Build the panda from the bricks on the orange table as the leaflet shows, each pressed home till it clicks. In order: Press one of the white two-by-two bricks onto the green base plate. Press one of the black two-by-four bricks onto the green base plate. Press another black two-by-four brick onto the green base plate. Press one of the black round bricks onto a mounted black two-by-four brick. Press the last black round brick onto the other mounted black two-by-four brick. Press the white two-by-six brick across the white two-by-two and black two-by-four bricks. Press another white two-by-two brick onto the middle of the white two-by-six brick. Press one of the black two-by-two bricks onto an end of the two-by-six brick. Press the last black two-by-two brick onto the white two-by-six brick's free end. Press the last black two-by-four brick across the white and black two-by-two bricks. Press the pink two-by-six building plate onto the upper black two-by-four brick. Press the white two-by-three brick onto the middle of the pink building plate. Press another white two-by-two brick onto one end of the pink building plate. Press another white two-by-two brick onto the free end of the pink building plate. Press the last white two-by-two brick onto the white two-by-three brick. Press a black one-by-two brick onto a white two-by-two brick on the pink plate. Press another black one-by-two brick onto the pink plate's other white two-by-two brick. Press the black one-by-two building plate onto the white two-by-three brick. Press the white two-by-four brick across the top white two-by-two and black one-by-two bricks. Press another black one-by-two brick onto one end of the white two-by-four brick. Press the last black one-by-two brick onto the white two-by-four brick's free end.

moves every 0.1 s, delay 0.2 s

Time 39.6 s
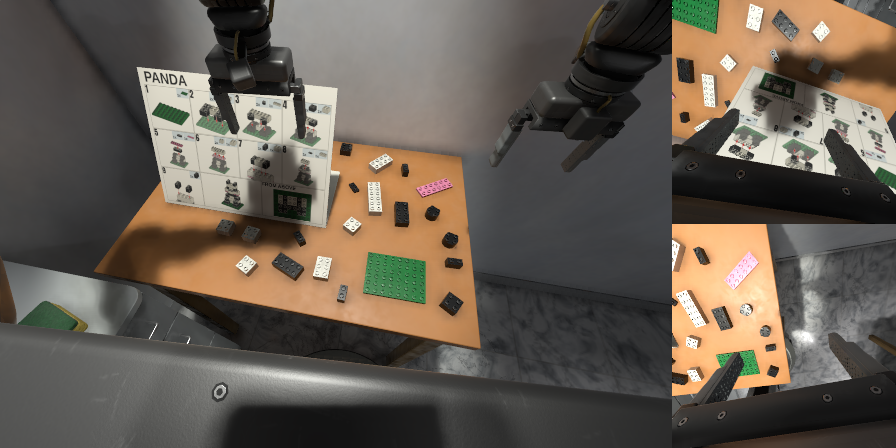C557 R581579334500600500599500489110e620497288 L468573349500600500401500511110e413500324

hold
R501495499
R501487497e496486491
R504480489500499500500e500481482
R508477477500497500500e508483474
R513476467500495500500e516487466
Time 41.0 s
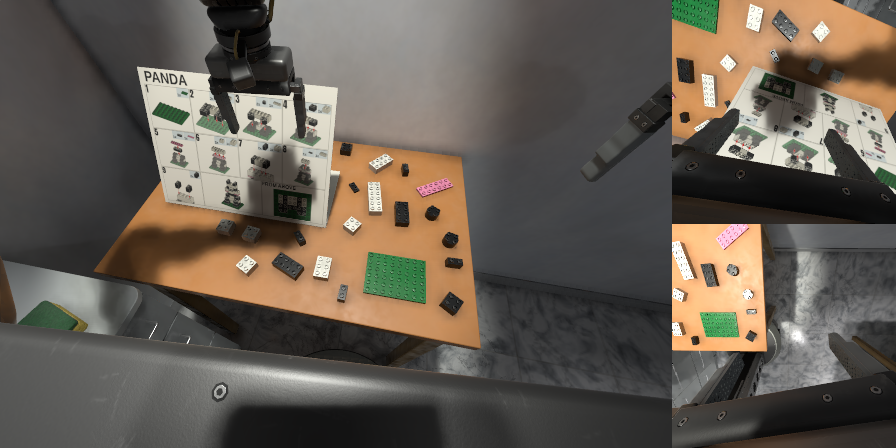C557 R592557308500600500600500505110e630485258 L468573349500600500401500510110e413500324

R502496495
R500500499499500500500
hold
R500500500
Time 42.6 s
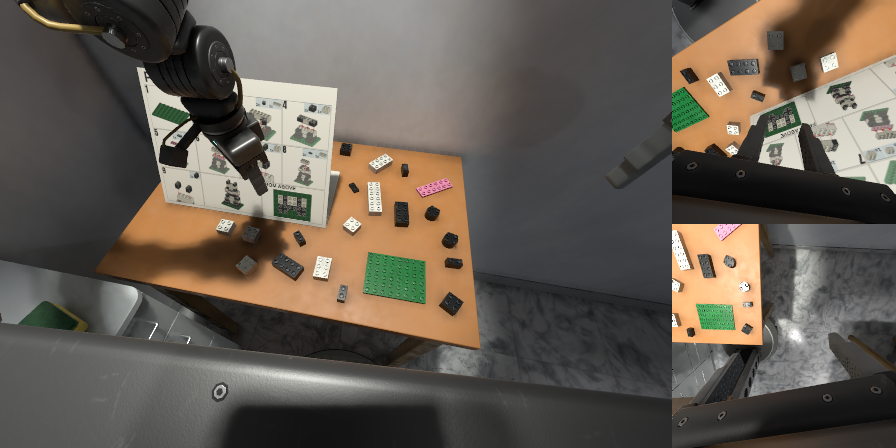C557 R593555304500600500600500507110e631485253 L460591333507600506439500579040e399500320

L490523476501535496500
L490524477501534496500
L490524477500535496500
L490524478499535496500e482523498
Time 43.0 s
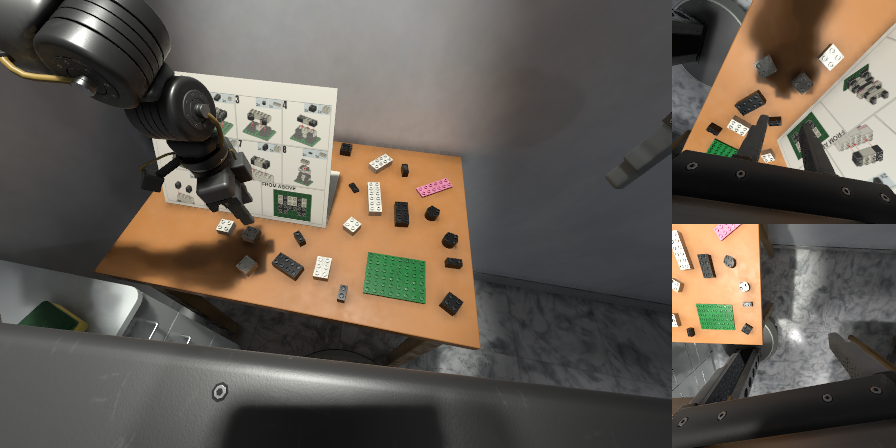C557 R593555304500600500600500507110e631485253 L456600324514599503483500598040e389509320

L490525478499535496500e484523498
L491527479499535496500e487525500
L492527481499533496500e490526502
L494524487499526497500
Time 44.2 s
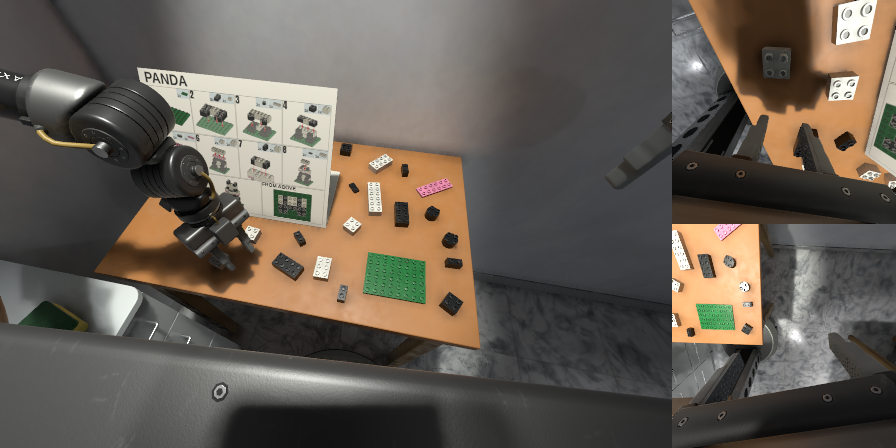C557 R593555304500600500600500507110e631485254 L450620311520597485560500580040e379529321

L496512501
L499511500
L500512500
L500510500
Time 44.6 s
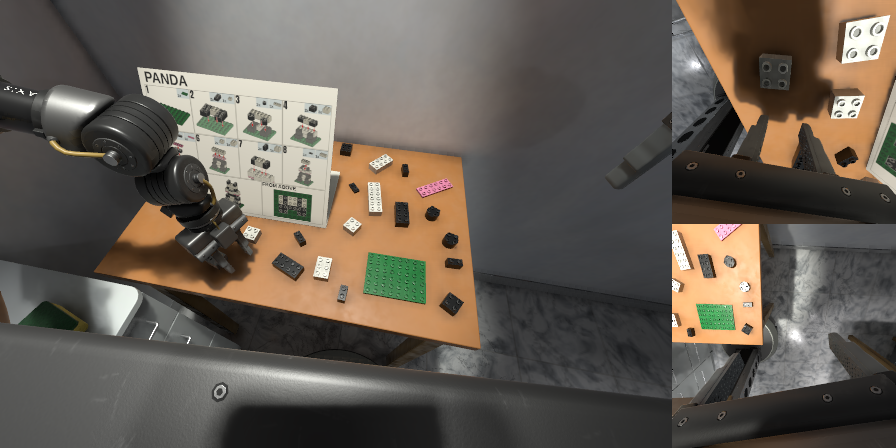C557 R593555304500600500600500507110e631485253 L447626312519597486558501581040e378534320

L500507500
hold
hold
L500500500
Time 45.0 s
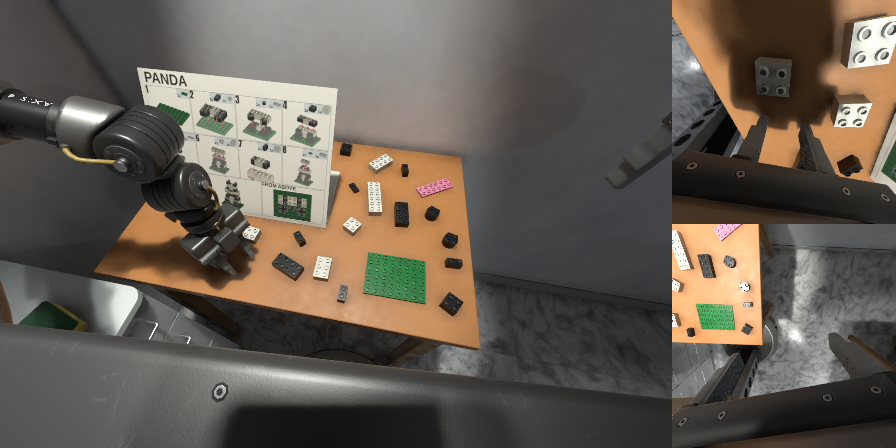C557 R593555304500600500600500507110e631485253 L447629312519597486558501581040e378537321

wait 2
L498492500
L494485501500499500500
L484480504500496500500
L474482505500493500500
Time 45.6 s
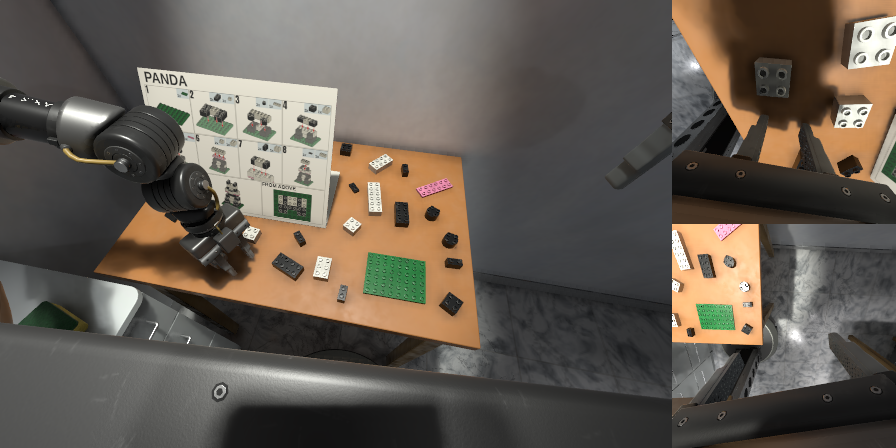C557 R593555304500600500600500507110e631485253 L447629312519597486558501581040e378536321

L469484506500491500500e468490469
L471488506500491499500e473494470
L479496505500493500500
L487503503500495500500
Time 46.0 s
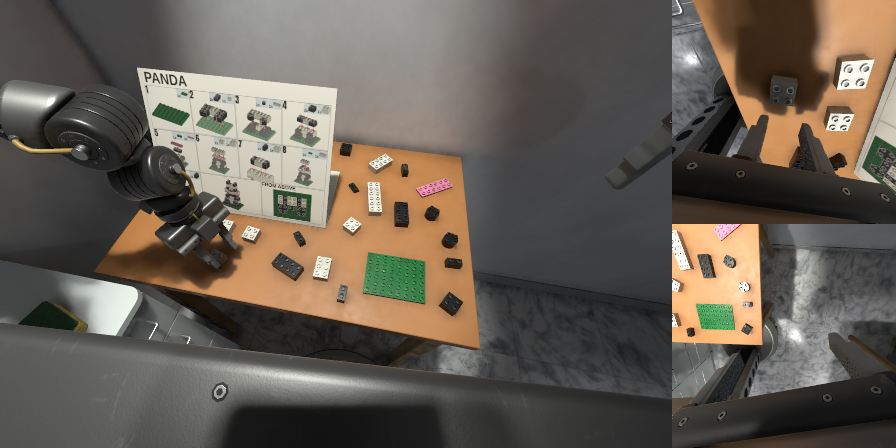C557 R593555304500600500600500507110e631485253 L438621314520597488552500586040e368532312

L494505502
hold
hold
hold
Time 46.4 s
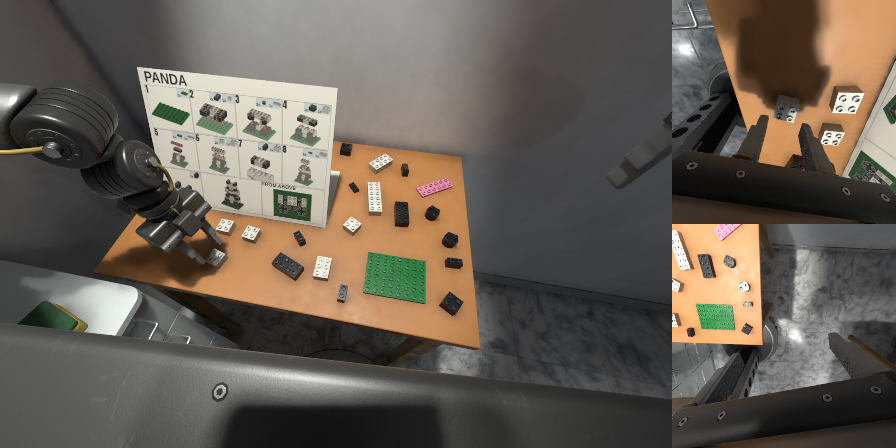C557 R593555304500600500600500507110e631485253 L432621315522597489545500589040e362532306

L500509500
L500517500
L500520500
L500516500
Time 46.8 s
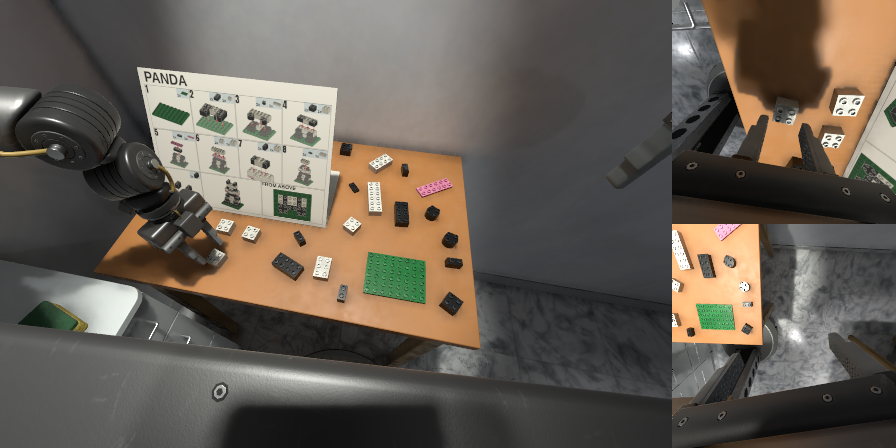C557 R593555304500600500600500507110e631485254 L432623316522597489545500589040e362533306

L500511500
L500507500
hold
hold
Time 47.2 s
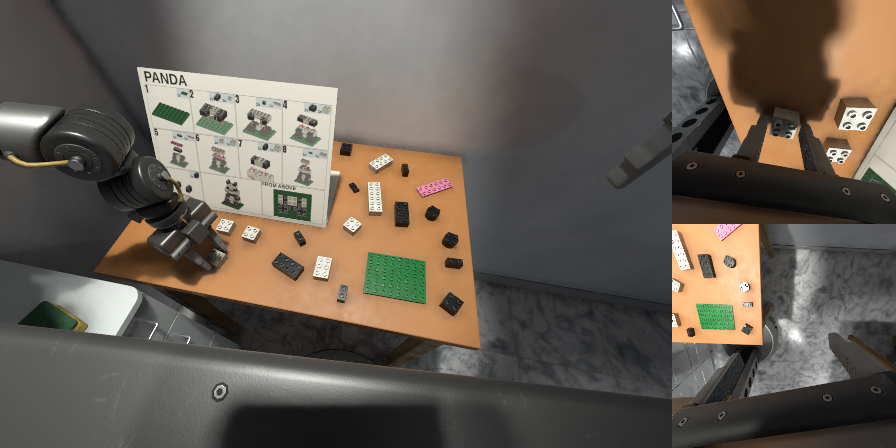C557 R593555304500600500600500507110e631485253 L432629315522597489545500589040e363537307

hold
L500500499500500501460
hold
hold
hold
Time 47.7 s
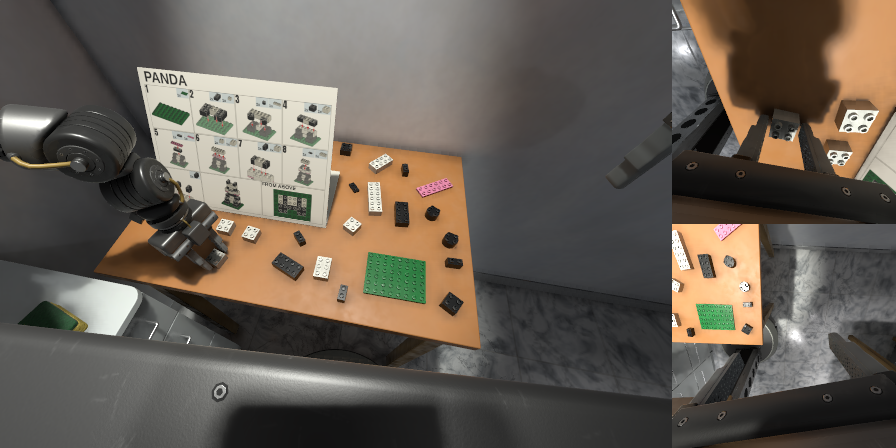C557 R593555304500600500600500507110e631485253 L432630315521597489545500589040e363538308

hold
hold
L500498500
L502490500
L506482500
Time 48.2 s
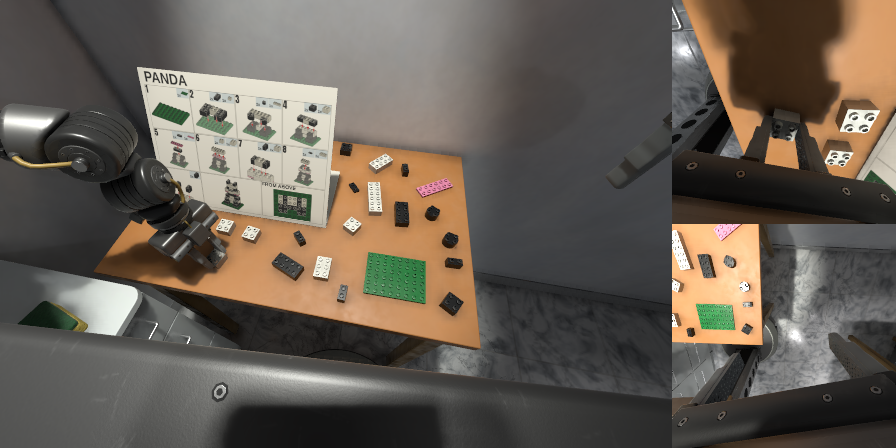C557 R593555304500600500600500507110e631485253 L432630315521597489545500589030e364538308

L520478499500498499500
L534480497500497500500e526482523
L547485497500496500500e542482534
L555490497500496500500e551485539
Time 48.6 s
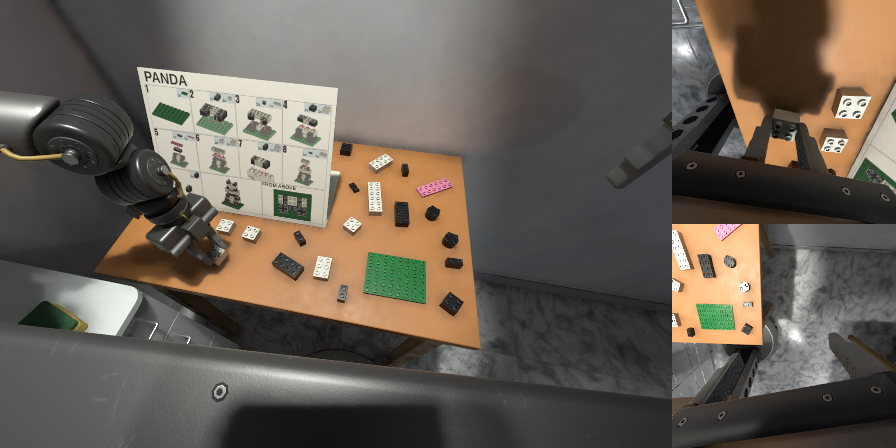C557 R593555304500600500600500507110e631485253 L435624315522597490544500590030e365534309

L559494497500496499500e557490538
L559496496500496499500
L559498496500495499500
L559499496500495500500
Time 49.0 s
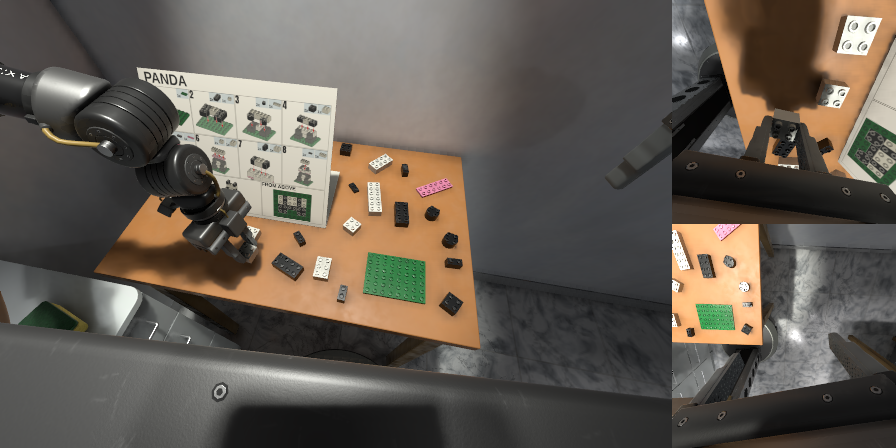C557 R593555304500600500600500507110e631485253 L455620314522597491539500592030e384528323

L559500496500495500500
L558499496500496500500e563497516
L557500496500496499500e562497510
L558500497500496499500
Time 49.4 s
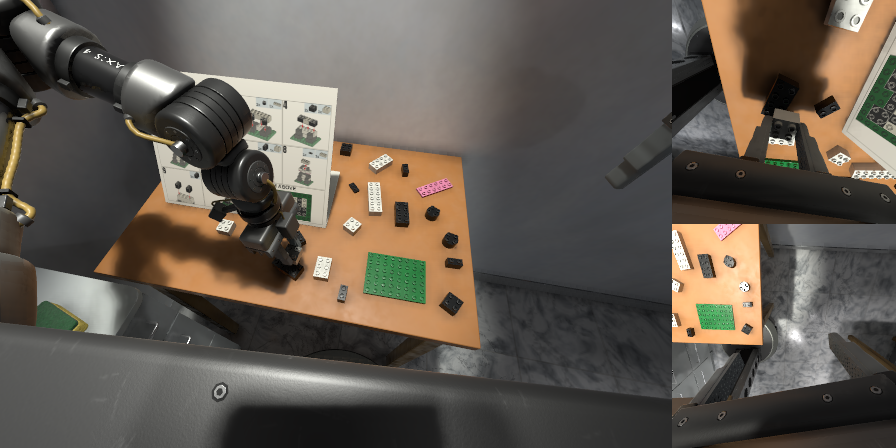C557 R593555304500600500600500507110e631485253 L479619312522597492533500594030e410527334

L558500497500495499500
L558500496500495499500
L556500496500495500500
L553501497501496500500e553502493
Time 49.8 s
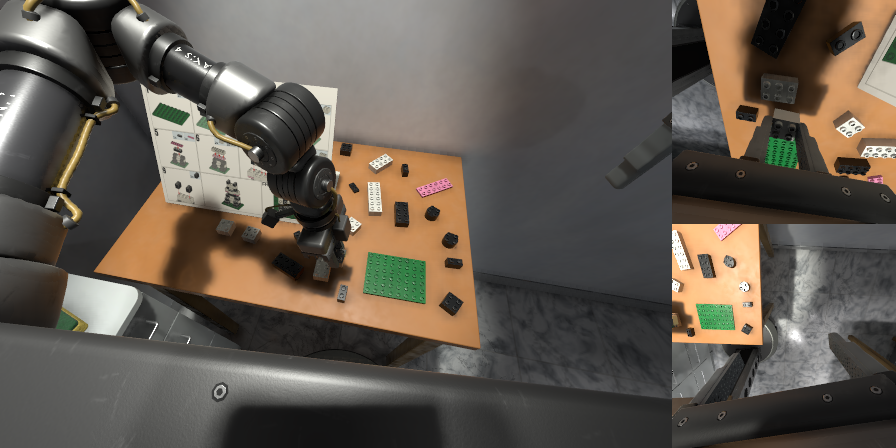C557 R593555304500600500600500507110e631485253 L502619311523597493527500596030e434527338

L546502497501497500500e545502492
L538503498501497499500e536504492
L526505498e525505494
L517507499500498499500
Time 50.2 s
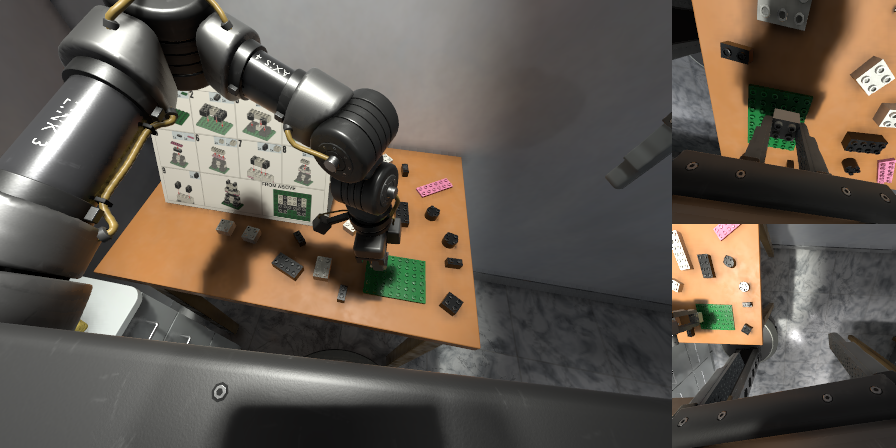C557 R593555304500600500600500507110e631485253 L523620309523597495522500598030e455528335

L508506500
hold
hold
hold
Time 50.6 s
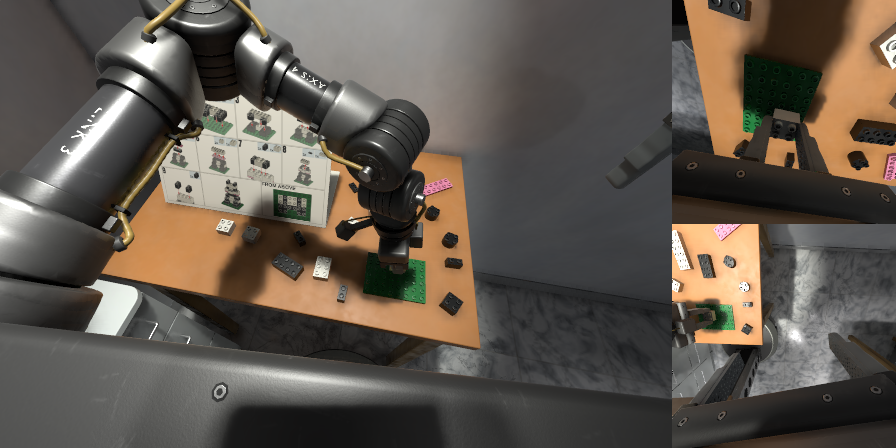C557 R593555304500600500600500507110e631485253 L531622309524597495519500598030e462530334

L499502500
L499505500
L500508500
L500508500
L500507499
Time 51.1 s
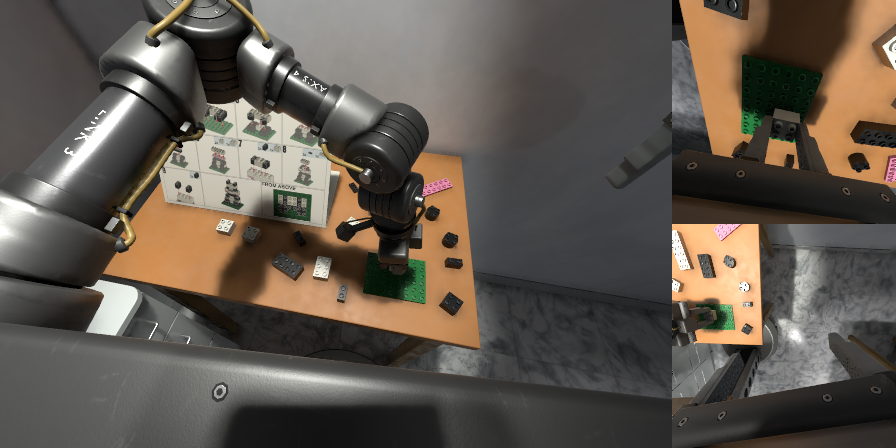C557 R593555304500600500600500507110e631485253 L531623309524597496519500598030e462531334

L500507500500499500500
L500506500
L500505500
L499502500
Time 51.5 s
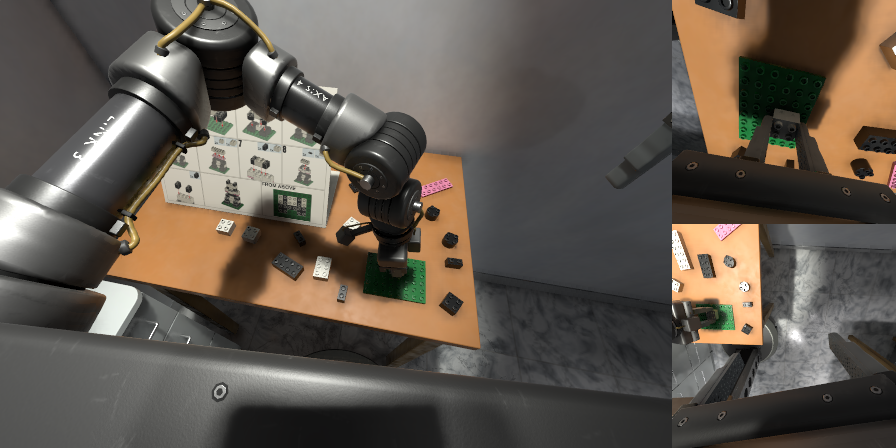C557 R593555304500600500600500507110e631485253 L531626309524597496518500598030e463533334

L498500500
L500500501
L502500501
L501500499
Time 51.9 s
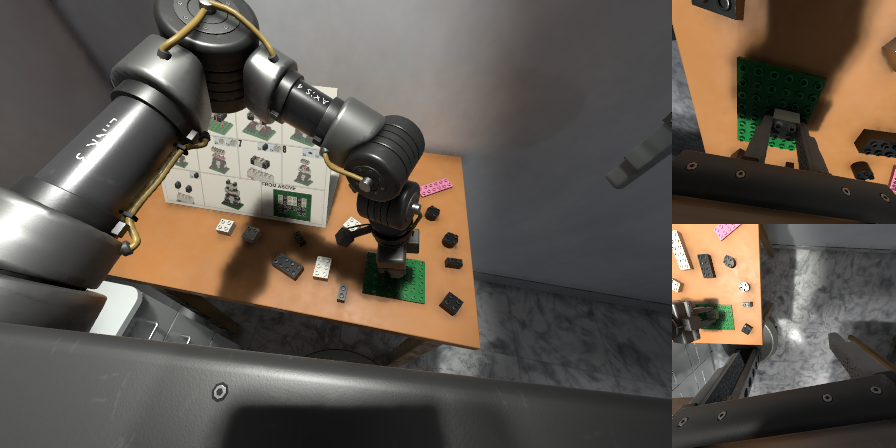C557 R593555304500600500600500507110e631485253 L530627309524597496518500598030e463534334

L498501497
L498505498
L499509500
L500509501
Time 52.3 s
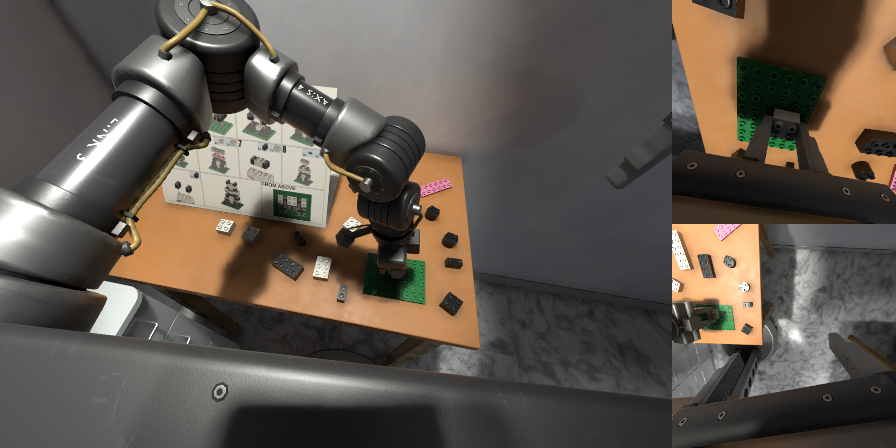C557 R593555304500600500600500507110e631485253 L530627309524597496518500598030e463534334

L500507501
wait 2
L500503501
L500500501500500500510
hold
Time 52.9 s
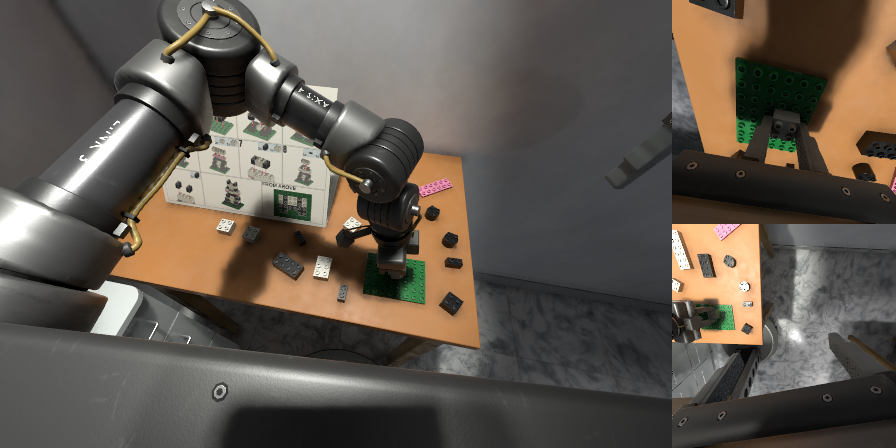C557 R593555304500600500600500507110e631485254 L531628309524597496518500598030e463535335

hold
hold
L499497500
L498490500
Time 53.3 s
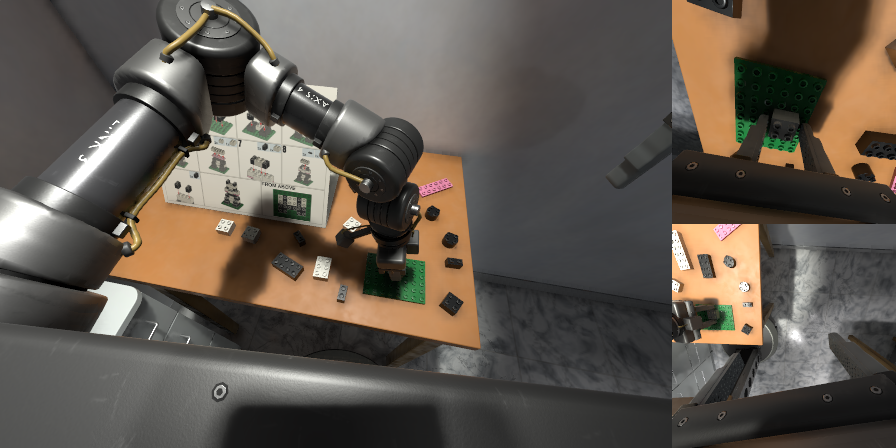C557 R593555304500600500600500507110e631485253 L531628309524597495518500598040e463535334

L494482500500502501532
L484481500501513502500e488478500
L473484499501524503500e482478501
L465490500501532504500e478481502
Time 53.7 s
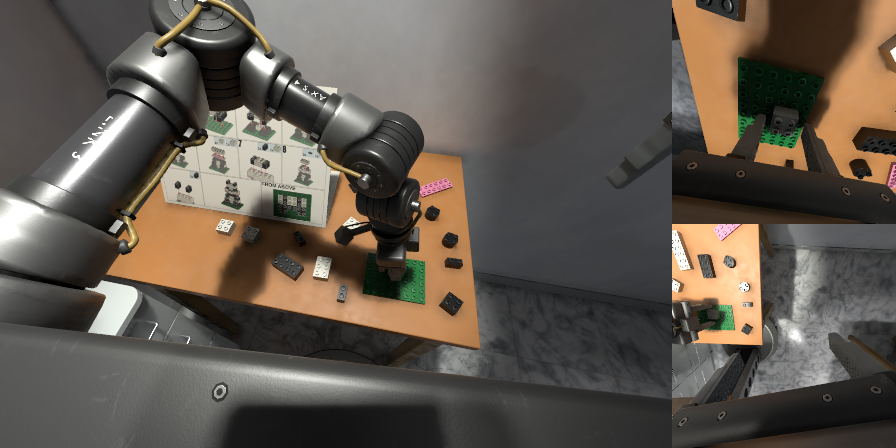C557 R593555304500600500600500507110e631485253 L530625309524597495519500598055e461533334

L464494499501534504500e481485501
L464497500502535504500
L464499500503535503500
L464499501503535503500
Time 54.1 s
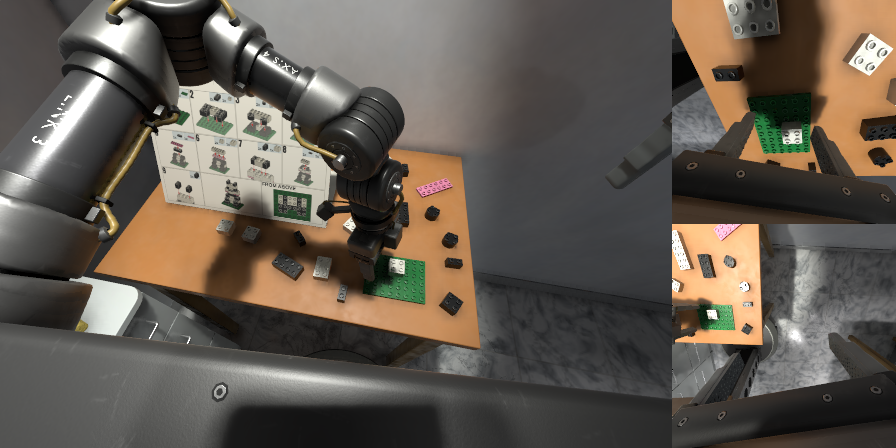C557 R593555304500600500600500507110e631485253 L518620309517598490554500584072e454525335

L463500501503534503500
L464500501504534503500
L464500501504534502500e486487498
L465500502504535501500e484488498
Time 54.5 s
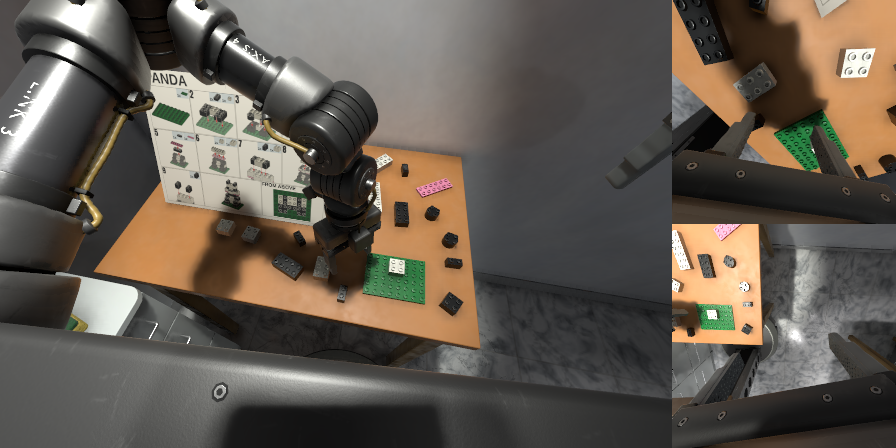C557 R593555304500600500600500507110e631485253 L504620309507599488587500550072e447521335

L465500503504535501500e483489498
L465501502504535500500
L464501502504535500500
L465501502504534499500
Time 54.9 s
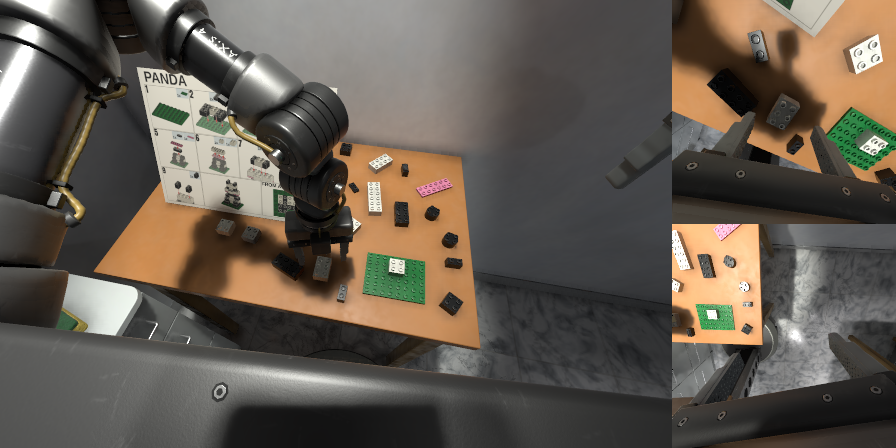C557 R593555304500600500600500507110e631485253 L488620310500600493600500498072e439516334

L468503502504533499500
L475506501503527499500
L483509501502519500500
L491507501501510500500
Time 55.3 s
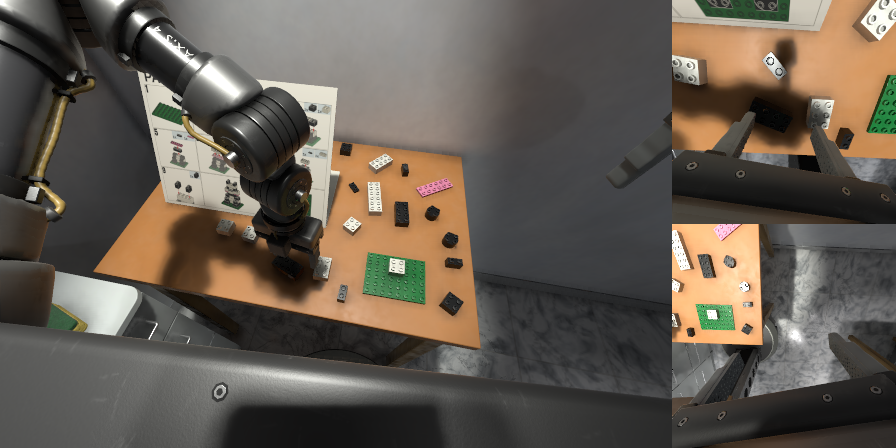C557 R593555304500600500600500507110e631485253 L476620311500600498591500459072e431515334

L497503500
hold
hold
hold
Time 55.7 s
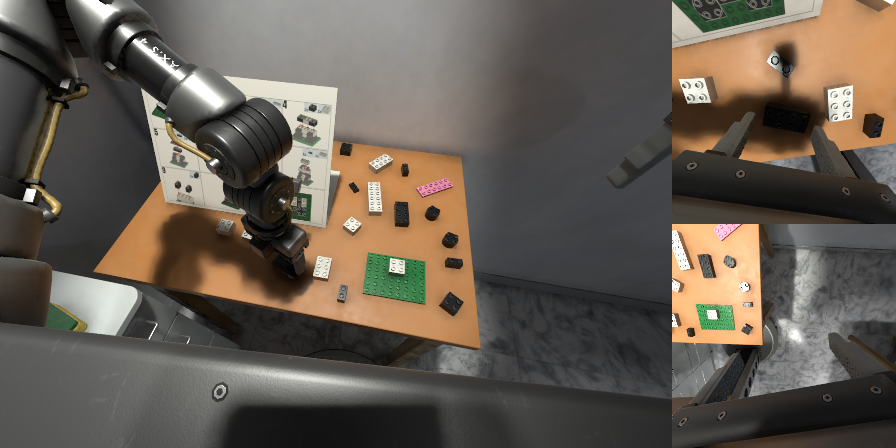C557 R593555304500600500600500507110e631485253 L472623311500600500582500443072e428518335

L501508499500498500500e506504502
L502516499501497500500
L502518499
L501515500
